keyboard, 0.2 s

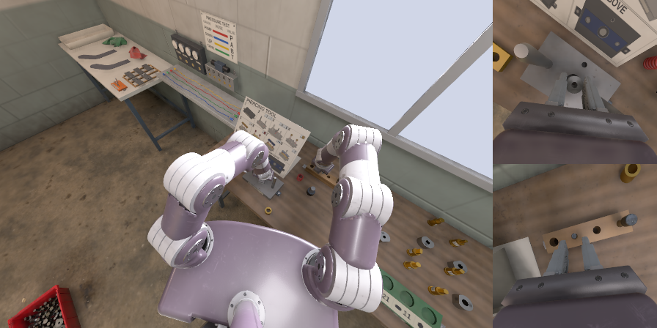R 398 801 489, 32 90 28, 67 0 -74, 28. L 92 820 458, 12 91 40, 96 0 -29, 31. Base. Camera 892, 0 84 55, 100 0 0

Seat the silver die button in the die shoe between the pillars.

L> f2 w1 x14
